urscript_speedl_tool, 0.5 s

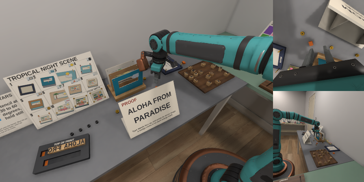R 93 502 561, 0 100 -1, -43 -1 -90, 33. Base. Camera 632, -4 73 68, 100 6 0

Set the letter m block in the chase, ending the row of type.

speedl(in_tool([0.166, -0.229, 0.000, 0.01, 0.00, -1.09]), a=5)
rq_move(185)
set_base([0.000, 0.000, 0.000])
